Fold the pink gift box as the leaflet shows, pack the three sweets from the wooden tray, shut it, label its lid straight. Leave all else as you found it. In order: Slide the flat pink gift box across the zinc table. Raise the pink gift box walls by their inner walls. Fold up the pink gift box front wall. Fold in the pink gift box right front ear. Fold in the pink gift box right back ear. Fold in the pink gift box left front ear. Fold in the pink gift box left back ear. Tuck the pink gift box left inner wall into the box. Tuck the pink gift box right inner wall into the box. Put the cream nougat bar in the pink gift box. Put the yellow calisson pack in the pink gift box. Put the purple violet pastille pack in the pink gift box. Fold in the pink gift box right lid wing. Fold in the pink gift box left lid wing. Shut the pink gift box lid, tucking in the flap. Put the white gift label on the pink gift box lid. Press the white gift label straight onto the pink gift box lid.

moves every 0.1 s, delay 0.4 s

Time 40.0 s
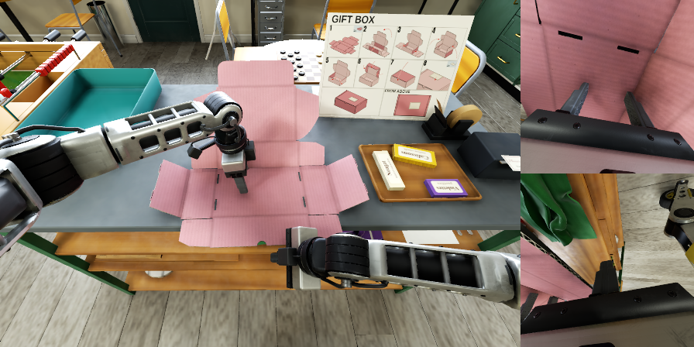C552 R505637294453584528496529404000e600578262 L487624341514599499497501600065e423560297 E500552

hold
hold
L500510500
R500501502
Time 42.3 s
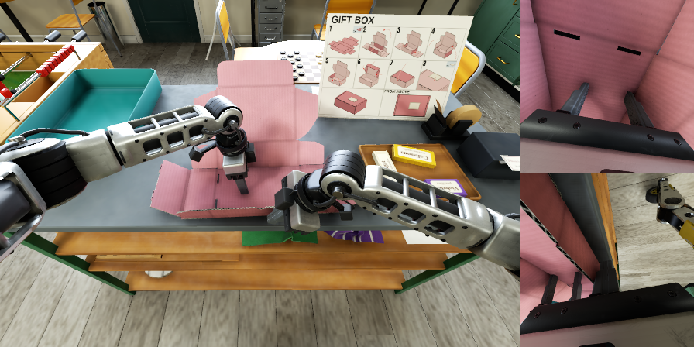C552 R504618311453588509501511401000e593576273 L487625342514599500496500600065e424561297 E500552

R500499509501501500500
R500499509
R500499509
R503500505
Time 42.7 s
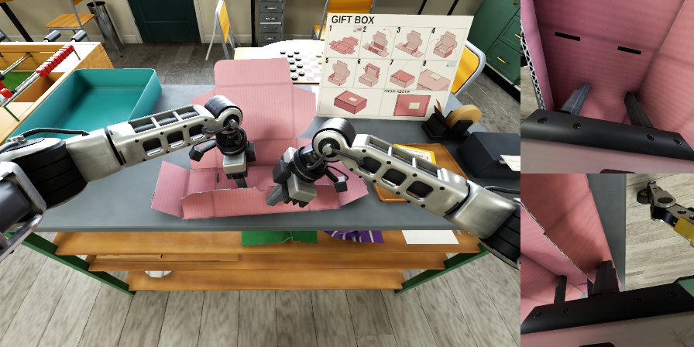C552 R503616320453588498504499400000e588573280 L487625342514599501495500600065e424561297 E500552

R516502491505502500500
R531505477508503500500
R541508472508502500500
R544509474507501500500
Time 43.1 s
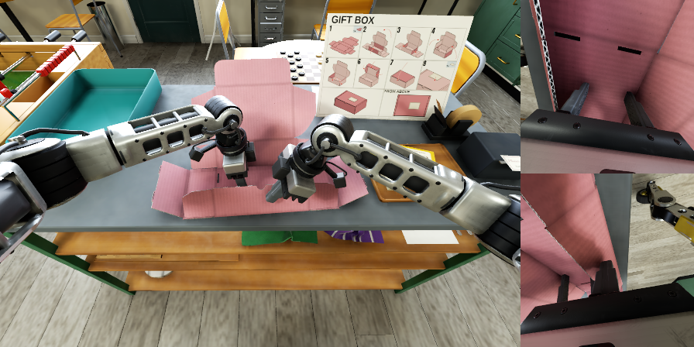C552 R503616322453588497504499400000e587573281 L487625342514599501495500600065e424561297 E500552

R545508479503501502500e541478462
R545506483498500504500e536472467
R541503489492497507500
R533499494489496509500
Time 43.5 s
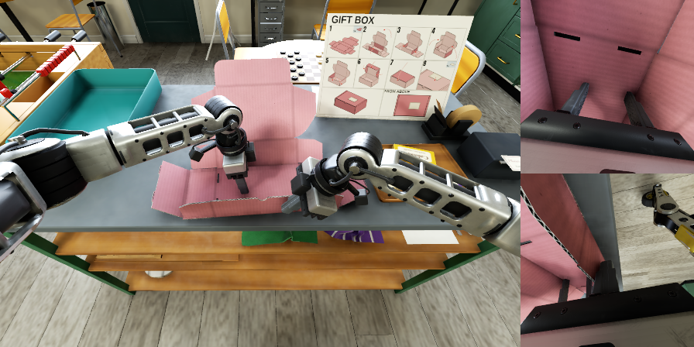C552 R514617314453588507501508400000e600572270 L487625342514599501495500600065e424561297 E500552

R519497499493498506500
R506499500497499502500
hold
hold
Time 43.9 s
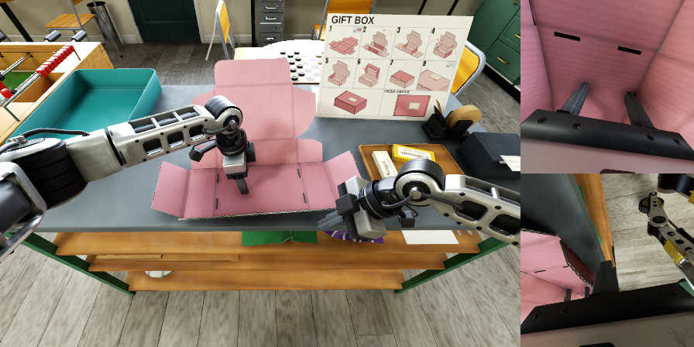C552 R534620305447585505502507400000e615562255 L487626342514599501495500600065e424561297 E500552

hold
hold
hold
R502500517500498500500
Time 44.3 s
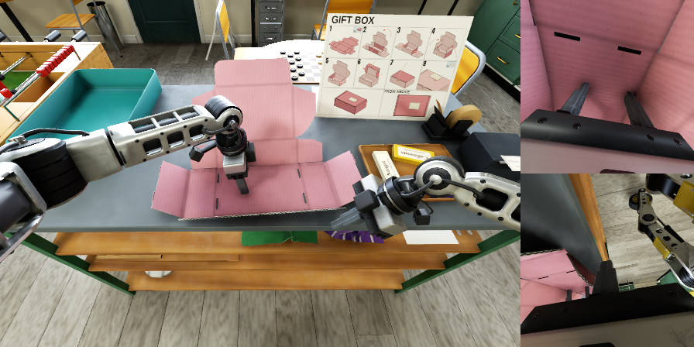C552 R539619305442582498504500400000e617559253 L487626342514599501495500600065e424561297 E500552

R504498533500496500500
R502494538
R497495537
R485494531
R474492523
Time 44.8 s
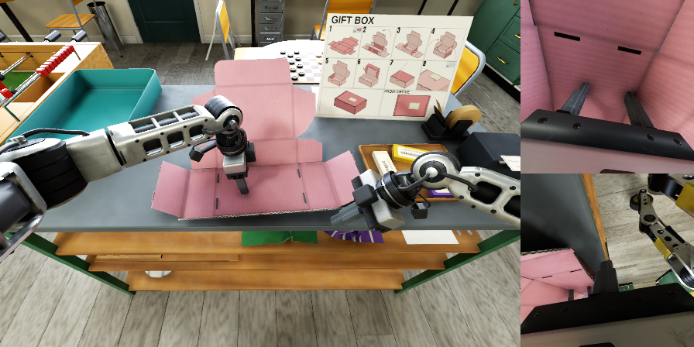C552 R539618310442582497506500400000e616560255 L487626342514599501495500600065e424561297 E500552

R467494510
R465499499
R467506488
R471511483
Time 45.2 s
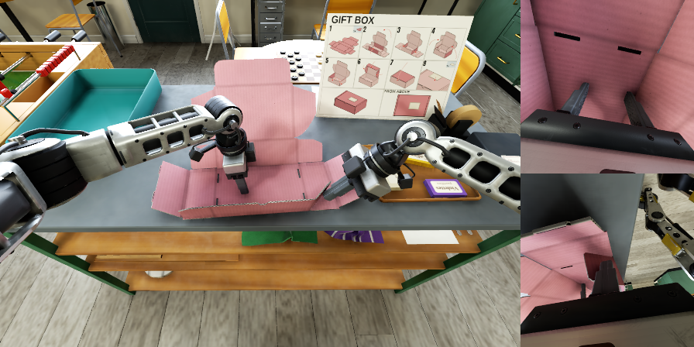C552 R535615324443582496507500400000e609564266 L487626342514599501495500600065e424561297 E500552

R482511487
R493507494
R498504498
R500500500
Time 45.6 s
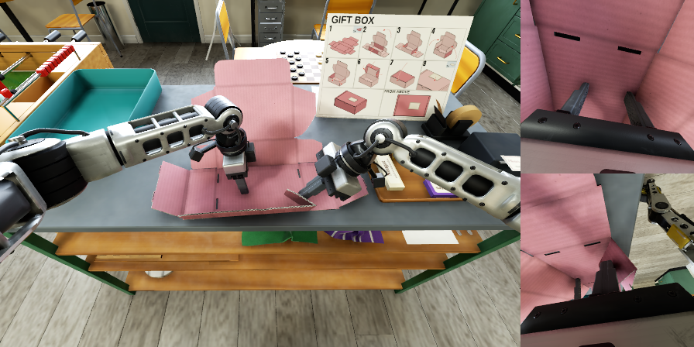C552 R521616322443582496507500400000e602568272 L487626342514599501495500600065e424561297 E500552

R506483505501503499500
R514465512503505499500
R522465522504506499500
R526474531503507499500
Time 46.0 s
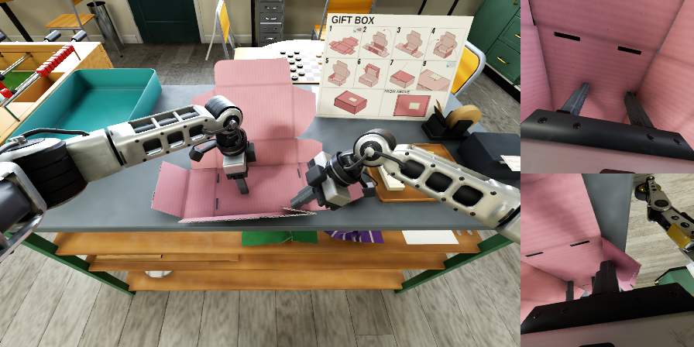C552 R518618319443582496507500400000e601570271 L487626342514599501495500600065e424561297 E500552

R527483538503507499500
R527489541503507500500
R526492543503506500500
R524495544504506499500
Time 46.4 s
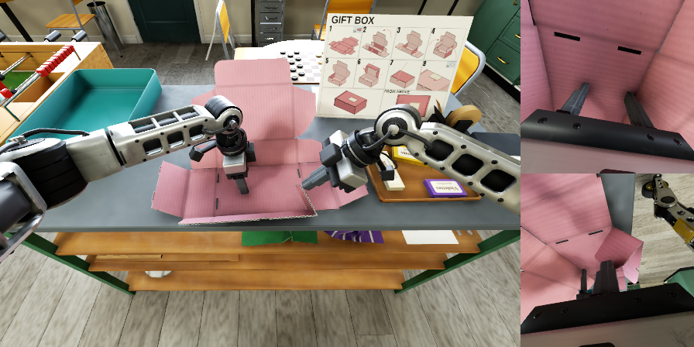C552 R525605326444583504499505400000e605565272 L487626342514599501495500600065e424561297 E500552

R518501547504507499500
R513507549504507500500
R509510549504506500500
R506513548503506500500
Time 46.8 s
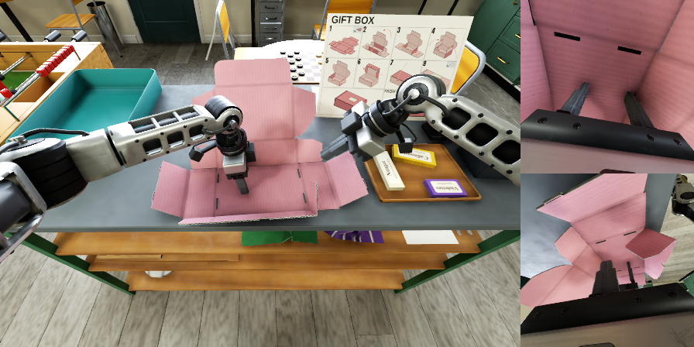C552 R537600344445583514489509401000e605561275 L487626342514599501495500600065e424561297 E500552

R499521543503506500500
R491530535503505500500
R482537522
R477539510
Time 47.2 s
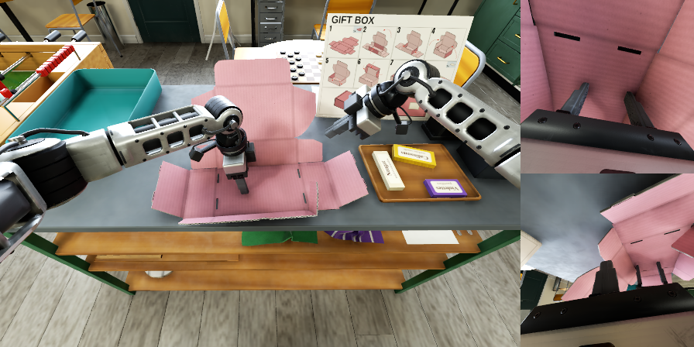C552 R543603365447582523480515403000e597560283 L487626342514599501495500600065e424561297 E500552

R484526504
R495510501
hold
hold
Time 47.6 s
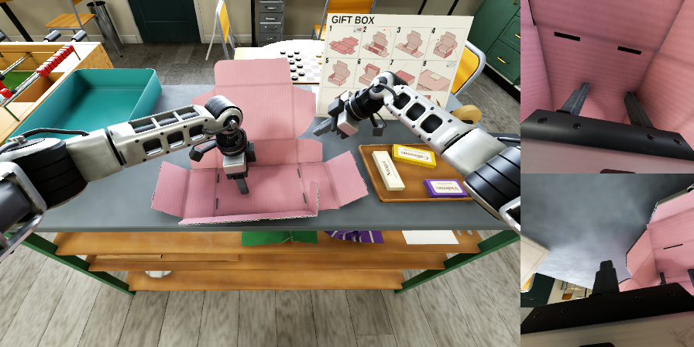C552 R538616378448581528475517405000e582562292 L487626342514599501495500600065e424561297 E500552

hold
hold
R499502501
hold
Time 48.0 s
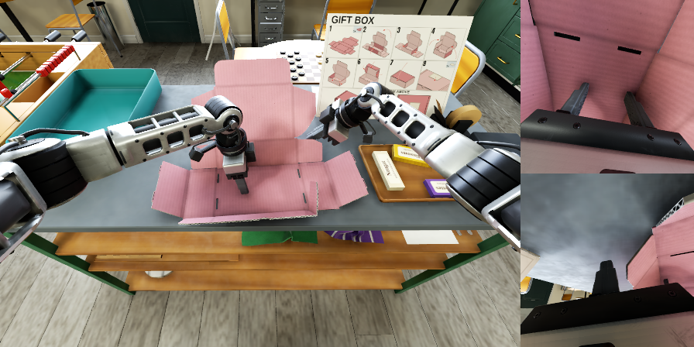C552 R535620378448581529475518405000e577564293 L487626342514599501495500600065e424561297 E500552

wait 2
R506496485
R510491469501501500500
R509489462503501499500
R500491460504500499500
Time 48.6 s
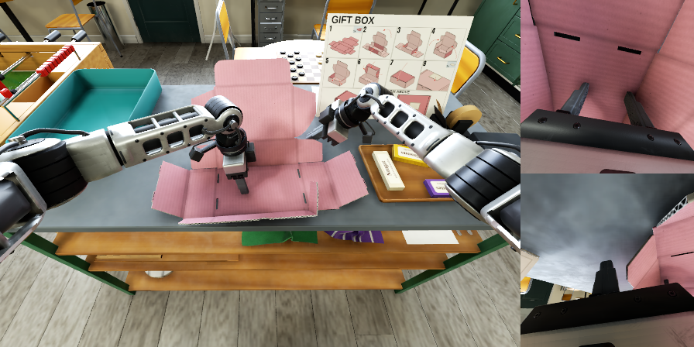C552 R535621379448581529475518405000e577564293 L487626342514599501495500600065e424561297 E500552

R486493465505500499500
R472493473506500500500
R460497486
R459504498
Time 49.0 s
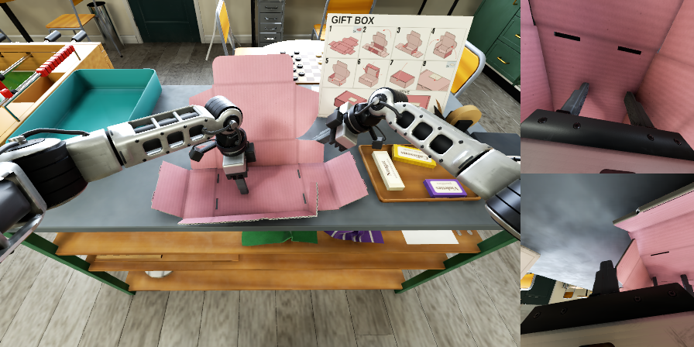C552 R538616368449580532474521406000e591566284 L487626342514599500496500600065e424561297 E500552

R460513508500500500500
R466518512
R480515509
R493509503
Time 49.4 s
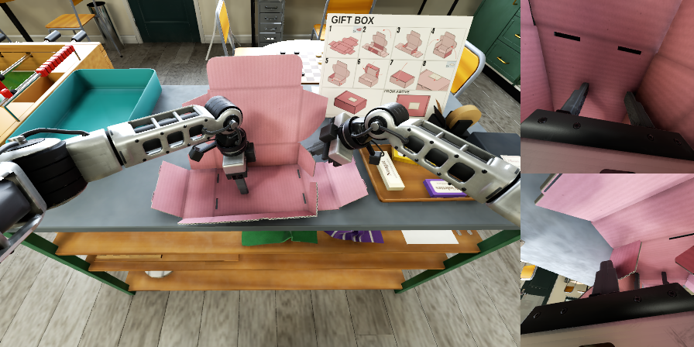C552 R528613357450578538473528408000e597568277 L487626342514599501496500600065e424561298 E500552

R498506501
R499505500
R499504500
hold
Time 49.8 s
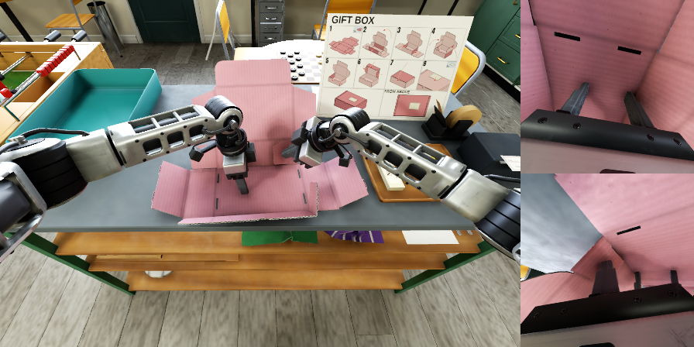C552 R515619360450578538473528408000e587572282 L487626342514599500496500600065e424561297 E500552

hold
R500494494498498496500 L493489494
R501487487495497491500 L487468491
R502482485495497490500 L485452493
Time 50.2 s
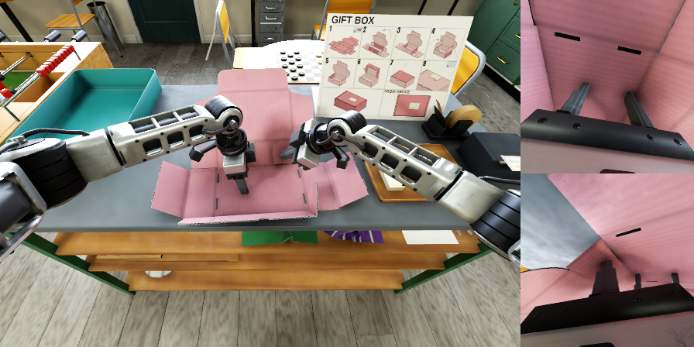C552 R514620360450578538473528408000e586572282 L487626342514599500496500600065e424561297 E500552

R502482485495496490500 L484452489500500499488
R502483485495496490500 L481462480500500495500
R501483485495496490510 L477473470500500491485
R500486486495496490508 L473483462501499488500
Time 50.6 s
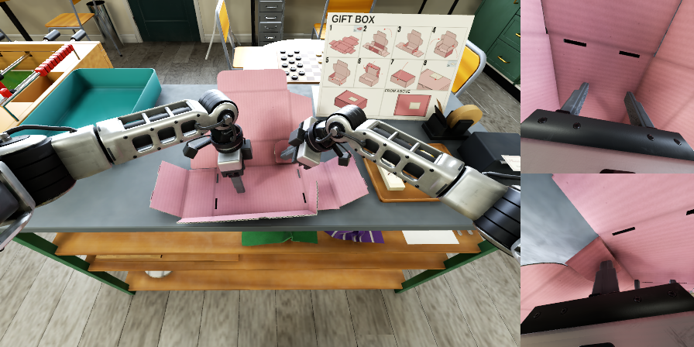C552 R514617357455582534477527406000e587570283 L485619339514599500496501600065e419558297 E500552

R499491488495496490515 L472489458501499487485
R499499490494496490500 L471496459500499486500
R497506493494496491538 L469502461500499486486
R495513495494496491500 L467507463500500486500
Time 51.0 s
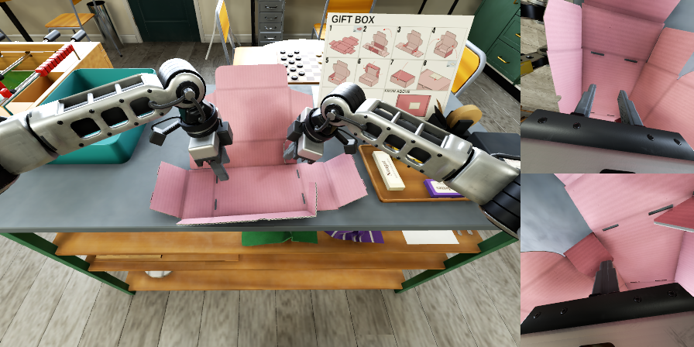C552 R515609350466591526487522403009e587565287 L476602331521598500496500600038e404553292 E500552

R494517497494496491516 L468512466500500486491
R495521499494496491500 L479522472500499488500
R496522499494496491500 L493531479500499491500
R498523500494496491500 L511538490
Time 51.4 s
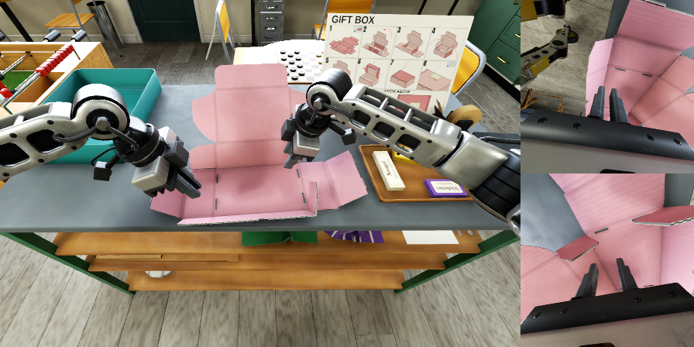C552 R515609345479596516496516401048e582562292 L463600313541591503494500600009e382552270 E500552

R499522500494496492500 L521538499500500499500
R500518500497497495500 L517524501
R500514500 L505507502
R500512500 L497498515e503499509
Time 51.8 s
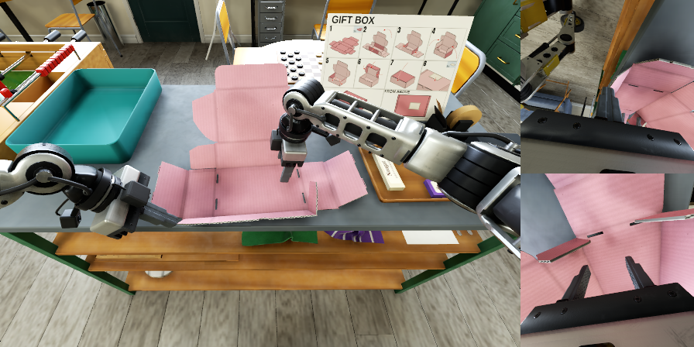C552 R512617344492600506503506400064e572562295 L454609301557582504493501600000e372546251 E500552

R500510500 L495495530
R500510500 L498493536
L503495536
L514493531
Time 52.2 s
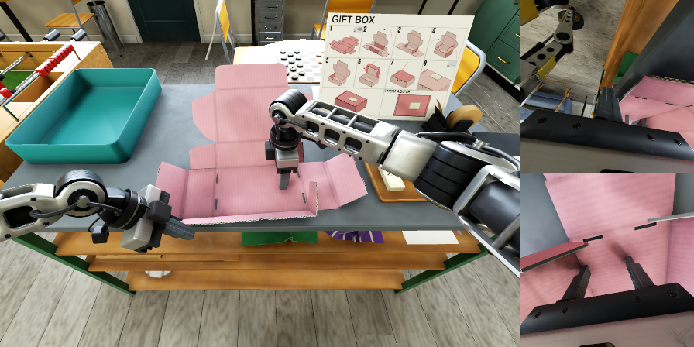C552 R512625344500600500508500400064e566563296 L460619301557582503493501600000e375554254 E500552

L524492524
L531495513
L534500503
L534507492
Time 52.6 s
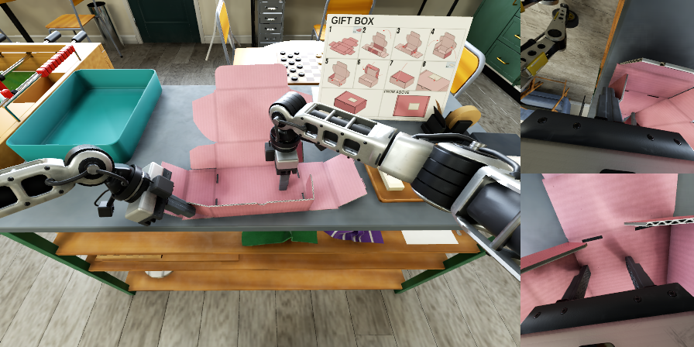C552 R512626345500600500508500400064e565563297 L459617315557582504493501600000e379556263 E500552

L529511488
L517510491
L507506496
L503504499
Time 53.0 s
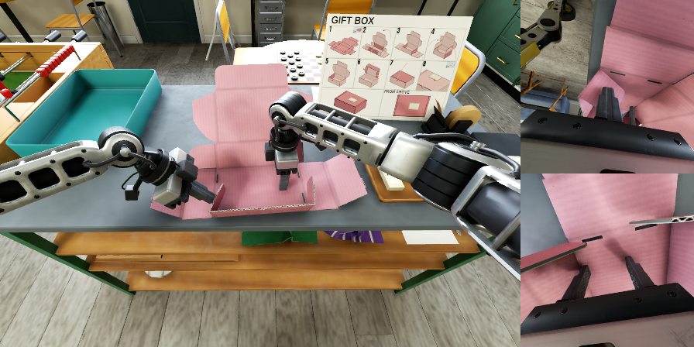C552 R512626345500600500508500400064e565563297 L472615320557582503493501600000e387560272 E500552

L501501500
L493483504500497500500
L483465510501495501500
L475465519502494502500
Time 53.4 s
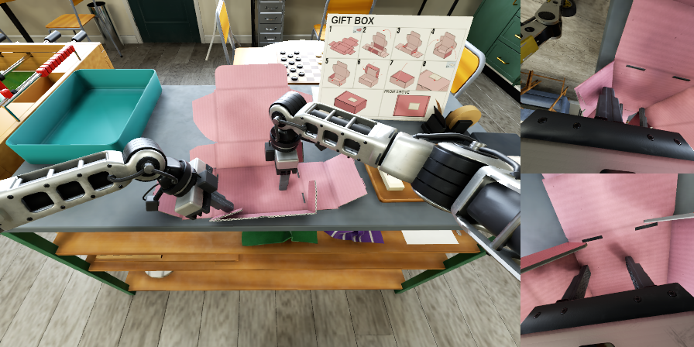C552 R512626345500600500508500400064e565563297 L480618316557582504493500600000e391564273 E500552

L470474528502493501500
L467483534501493501500
L466489537501494501500
L467493539502494501500
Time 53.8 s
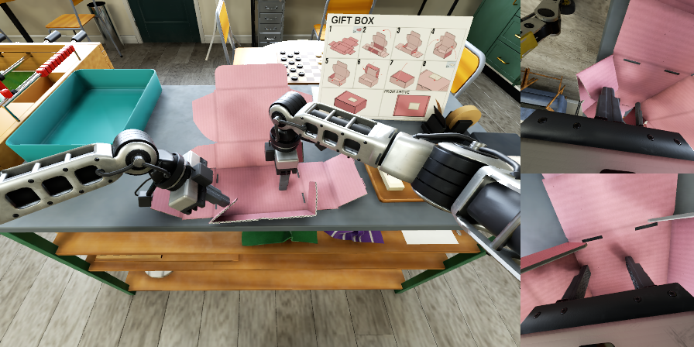C552 R512626345500600500508500400064e565563297 L477611318556582507489499599000e388561273 E500552

L469496541502494501500
L474501544502493500500e506497511
L480506547502493500500
L483510548502494501500
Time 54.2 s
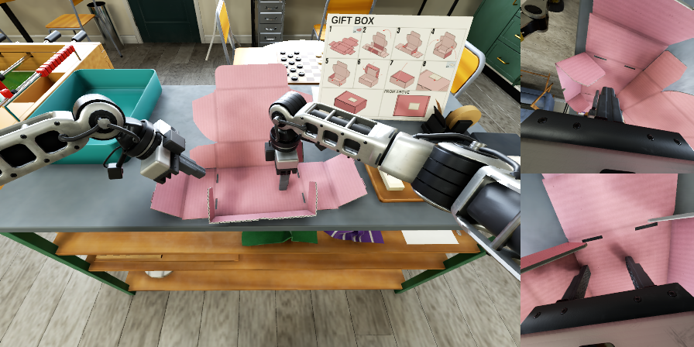C552 R512626345500600500508500400064e565563297 L463601332554583515479496598000e384555272 E500552

L486513547502494501500
L494521543503494500500
L504530535502495500500
L515538523
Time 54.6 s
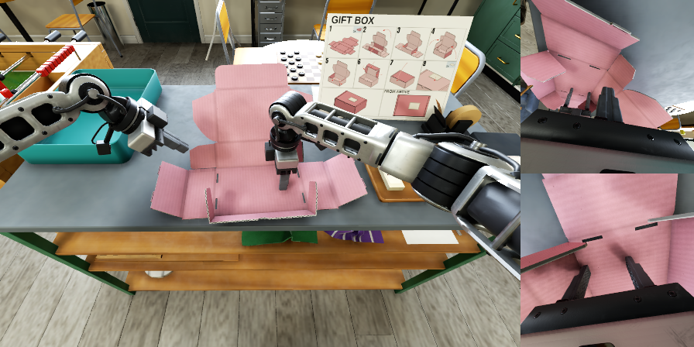C552 R512626345500600500508500400064e565563297 L451601351552583523469493595000e387554276 E500552

L521540511
L515527504
hold
L501502501
